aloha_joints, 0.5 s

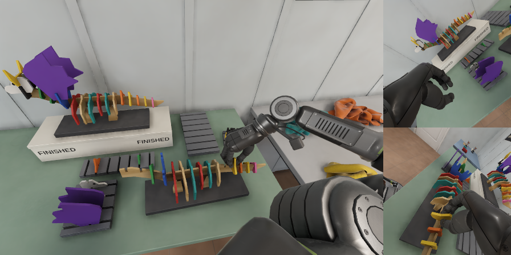R joints 114 118 -117 123 113 -67 -60, 238 -389 936, 2 8 -100, 50 86 8, 5, tips 15 36 125, 24 56 126, 7 56 125, -10 43 56, -22 42 51. L joints 69 55 -40 116 81 -84 13, 445 202 1103, 5 -3 -100, -76 64 -6, 12, tips 15 -33 124, 24 -60 126, 6 -60 125, -10 -40 66, -22 -39 59. Torso joints 310. Base. Head -40 41. Camera 68 -55 1407, 55 -48 -68, -65 -76 2
[1.202, 0.966, -0.705, 2.022, 1.420, -1.459, 0.219, 0.13, 0.015, -0.033, 0.124, 0.024, -0.060, 0.126, 0.006, -0.060, 0.125, -0.010, -0.040, 0.066, -0.022, -0.039, 0.059, 1.989, 2.064, -2.044, 2.147, 1.974, -1.165, -1.047, 0.05, 0.015, 0.036, 0.125, 0.024, 0.056, 0.126, 0.007, 0.056, 0.125, -0.010, 0.043, 0.056, -0.022, 0.042, 0.051, 0.310, 0.000, 0.000, 0.000, -0.703, 0.724]

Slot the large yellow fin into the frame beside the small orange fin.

[1.202, 0.966, -0.705, 2.022, 1.420, -1.459, 0.219, 0.13, 0.015, -0.033, 0.124, 0.024, -0.060, 0.125, 0.006, -0.061, 0.125, -0.011, -0.040, 0.066, -0.021, -0.039, 0.060, 1.983, 2.062, -1.946, 2.173, 1.996, -1.229, -0.998, 0.13, 0.015, 0.033, 0.125, 0.024, 0.061, 0.126, 0.007, 0.062, 0.125, -0.010, 0.041, 0.062, -0.021, 0.039, 0.057, 0.310, 0.000, 0.000, 0.000, -0.701, 0.724]
